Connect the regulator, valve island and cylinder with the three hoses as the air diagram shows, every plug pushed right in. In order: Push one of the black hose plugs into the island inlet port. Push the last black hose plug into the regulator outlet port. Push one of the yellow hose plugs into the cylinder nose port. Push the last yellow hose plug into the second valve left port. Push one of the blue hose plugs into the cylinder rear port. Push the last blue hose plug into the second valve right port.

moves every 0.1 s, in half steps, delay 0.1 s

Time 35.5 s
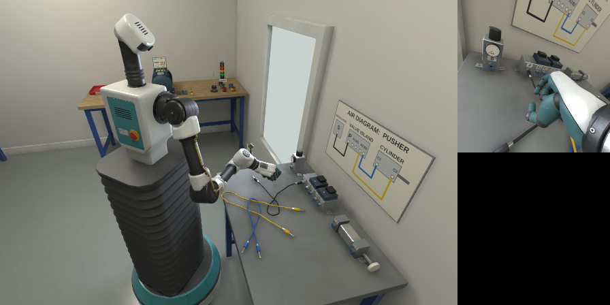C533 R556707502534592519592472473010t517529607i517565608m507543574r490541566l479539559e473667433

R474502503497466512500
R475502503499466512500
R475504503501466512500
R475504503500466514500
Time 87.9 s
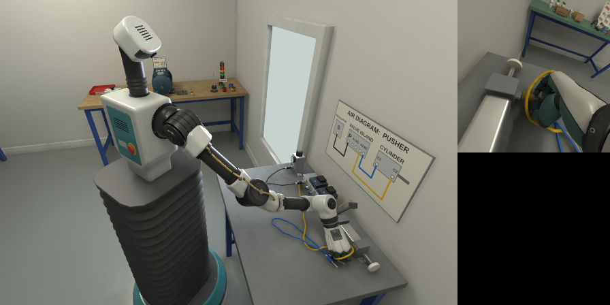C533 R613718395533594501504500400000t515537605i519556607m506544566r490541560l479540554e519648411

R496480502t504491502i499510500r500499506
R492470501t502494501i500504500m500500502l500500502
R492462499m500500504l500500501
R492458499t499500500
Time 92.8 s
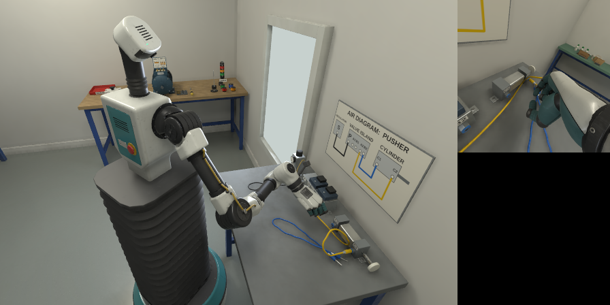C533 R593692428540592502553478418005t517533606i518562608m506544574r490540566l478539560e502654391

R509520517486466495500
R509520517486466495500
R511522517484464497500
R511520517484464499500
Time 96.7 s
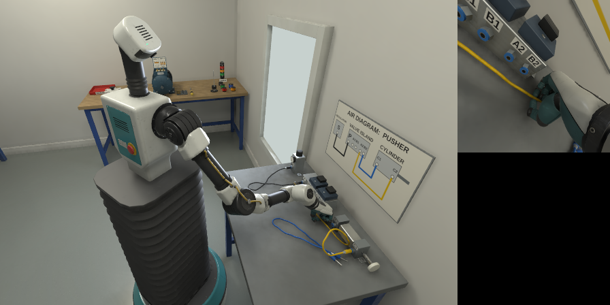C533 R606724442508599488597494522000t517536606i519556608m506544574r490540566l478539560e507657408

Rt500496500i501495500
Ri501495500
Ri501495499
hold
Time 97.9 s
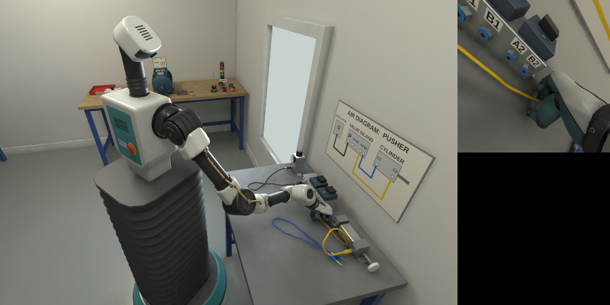C533 R606724442508599488597494522000t518535606i519551607m507544569r490540562l479540556e507657408

R481482485504506502500m500500497r500500497l500501498
R475480480508510503500t501512494i503488493m500500497l500501498
R471480478510512505500t500508497i502492496m500500497r500501497l500501498
R473484480510512503500t500506498i502493497m500500497l500501498
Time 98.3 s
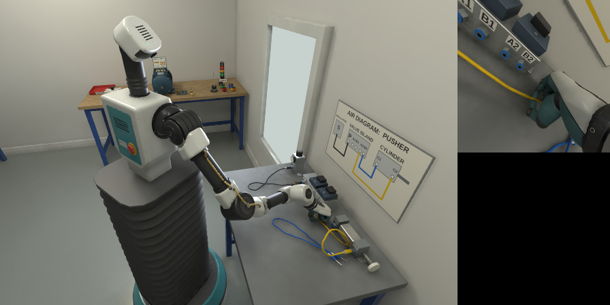C533 R602721439506599491598495517000t518535606i519551607m507544565r490540559l478541553e506656402

R481488487508510503500m500501498l500501498
R490492495t500507497i501493496r499501499
Rm500501499
Rr500502499
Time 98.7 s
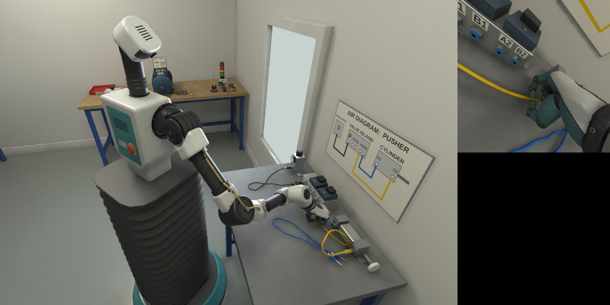C533 R599720437504600495599496511000t518534606i525550608m507545563r490541556l478542551e505654395

hold
R496496498
R489492491504506502500
R479486481508514501500
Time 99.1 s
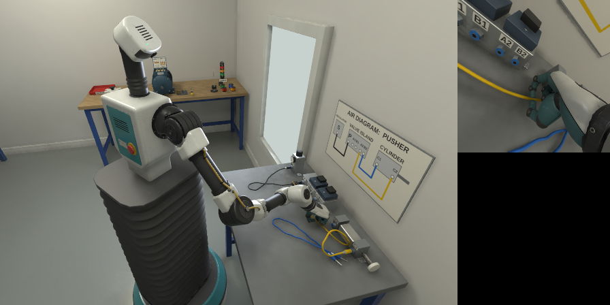C533 R598720437504600496599497511000t518534606i525550608m507545562r490543556l478542551e505654395

R464480472512524503500
R452478467516530503500
R442478466516534501500
R432480468516538501500
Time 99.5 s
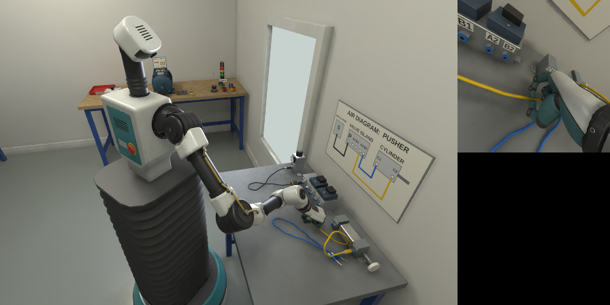C533 R591716431503600504600498494000t518535606i525550608m507545562r490543556l478542551e503649384

R424484477514538499500t500509496i496493495
R419488483512538499500t500510495i496492494
R415492487512538497500t500512494i497490493
R413494488512540497500t500513493i500488491
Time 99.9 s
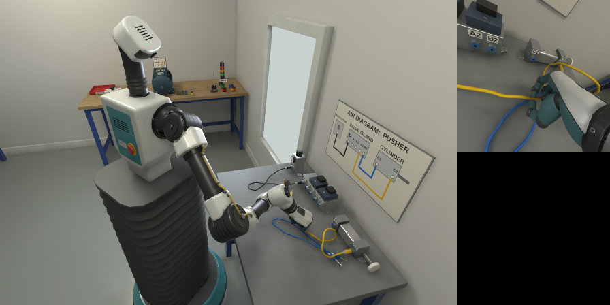C533 R576714427506599513595498468000t518535606i521551608m507545562r490543556l478542551e498642372

R409496492510538497500t501514492i501486490
R408500496510538497500
R410502500508534497500
R412504504506532498500
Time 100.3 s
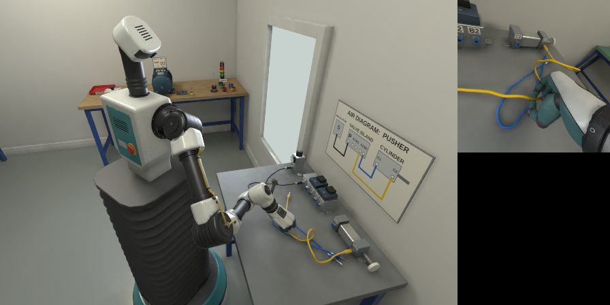C533 R558713426513598517583499444000t518535606i520551608m507545562r490543556l478542551e487645368

R412508508506530498500
R417512511506528498500
R428520509504524498500t501513493i503487491
R440526508502520498500t500509496i502491494
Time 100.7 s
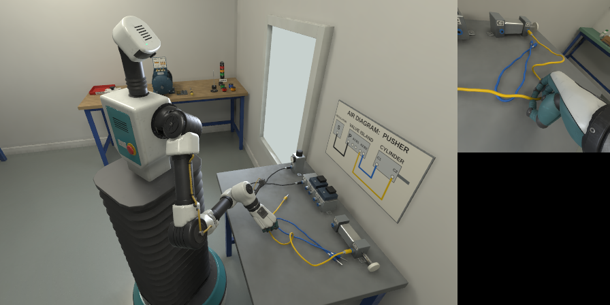C533 R541715427519597518570500429000t518535606i520551608m507545562r490543556l478542551e467655374

R458532505502514498500t500507497i501493496
R476530504
R488520503
hold
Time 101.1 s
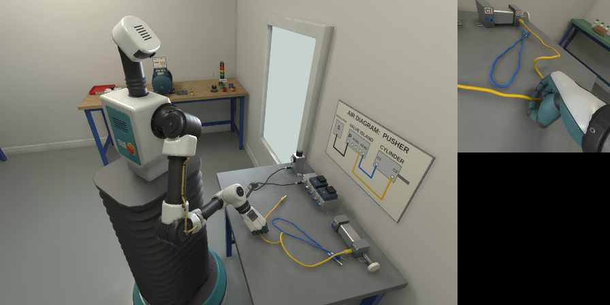C533 R534722428521596518564500423000t518535606i519551608m507545562r490543556l478542551e454660381

hold
R500498502
R500498502500502500500
hold
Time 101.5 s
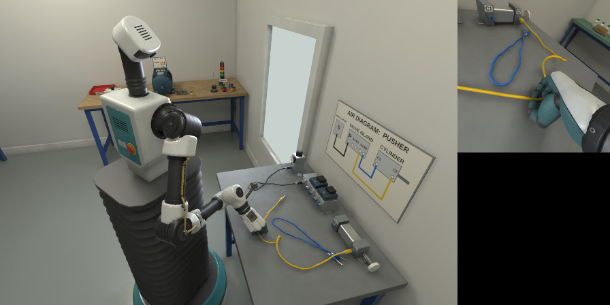C533 R534722428521596518564500423000t518535606i519551608m507545562r490543556l478542551e453660382

hold
hold
hold
hold
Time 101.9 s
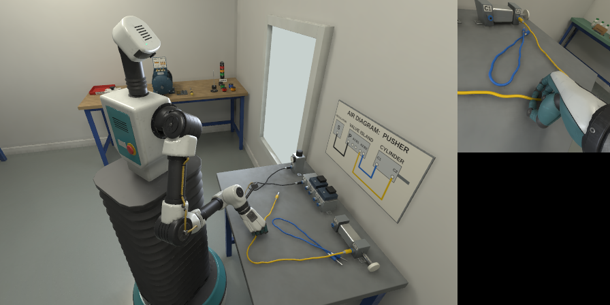C533 R534722428521596518563500423000t518535606i519551608m507545562r490543556l478542551e453661382

hold
R500500502
R500504502t500507497r499500500
R500504502t499501499i500500498m500500502r499499502l500499501
Rt498491501i498514500m500499507r500498507l501499503
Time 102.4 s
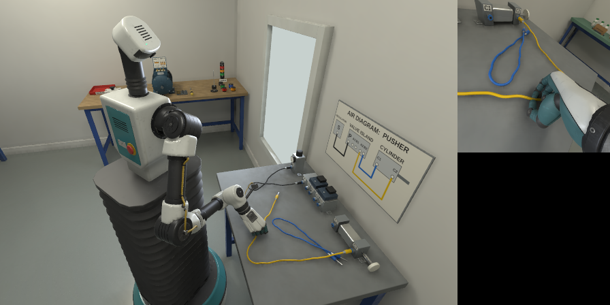C533 R534723428521596518563500423000t518535606i519551608m507545562r490543556l478542551e453661382

Rt498486501i497524500m500499507r500498506l501497506
Rt498485501i497523500m499499508l501498507
Rt499490501i498513499m499500506r500500502
Rt500495499i500504499m500500504r500500502
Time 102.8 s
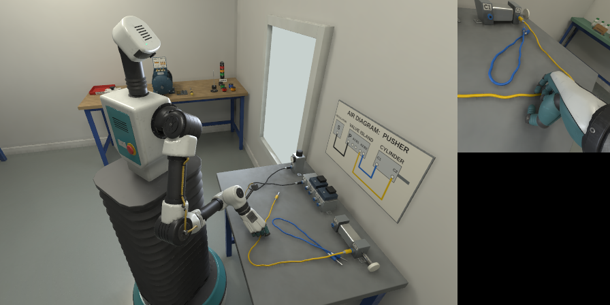C533 R534723428521596518563500423021t516522607i516573608m506544570r490541562l479539557e453661382

Rr500500502
R500494502r500500502l500500501
R500474504r500500502
R501450508500498500500
